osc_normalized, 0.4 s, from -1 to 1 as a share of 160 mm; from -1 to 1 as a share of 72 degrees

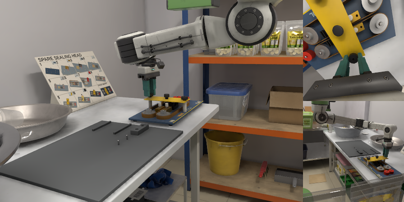R 814 -333 89, 0 0 -100, 25 97 0, 28. Base. Camera 206 779 348, 46 -86 -23, -88 -47 -4

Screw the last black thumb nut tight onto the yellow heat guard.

[0.000, -0.007, -0.001, -0.002, -0.001, -0.666, 0.59, 0.000, 0.000, 0.000]
